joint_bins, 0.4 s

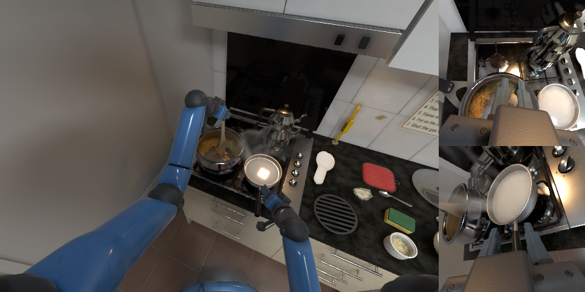R joints -1 -25 125 6 -45 37, 463 -197 201, 82 8 -57, -32 -76 -56, 42. L joints -15 40 79 18 -78 -22, 741 -27 366, 54 -45 -71, -64 -77 0, 14. Torso joints 839. Base. Head 0 50. Camera 107 0 911, 64 0 -77, 0 -100 0

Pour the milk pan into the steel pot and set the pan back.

128 128 128 128 128 128 115 137 137 111 135 133 117 1 128 128 128 128 128 128
